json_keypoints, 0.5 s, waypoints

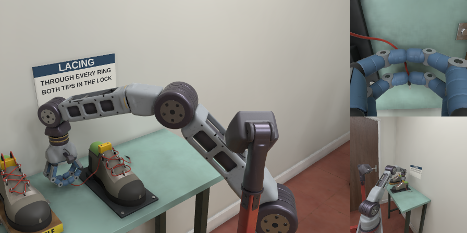R 793 468 20, -3 0 -100, -11 99 0, 0, tips 18 -8 130, 18 4 132, -18 7 130, -18 -8 130. Base. Camera -189 696 697, 76 -51 -41, -55 -84 2
{"arm": {"points": [796.6, 468.6, 140.2, 794.5, 458.2, 20.2, 792.3, 478.1, 20.2], "thumb": [18.3, -7.9, 130.5], "index": [18.4, 3.5, 131.5], "middle": [-18.4, 7.4, 130.4], "ring": [-18.4, -7.8, 130.3]}, "base": [0.0, 0.0, 0.000]}

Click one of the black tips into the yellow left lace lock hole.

{"arm": {"points": [767.3, 425.8, 238.2, 750.7, 455.5, 122.6, 758.4, 473.2, 127.8], "thumb": [18.3, -3.7, 128.2], "index": [18.4, -3.7, 127.2], "middle": [-18.4, 2.5, 127.5], "ring": [-18.4, -2.9, 127.4]}, "base": [0.1, 0.0, 0.000]}
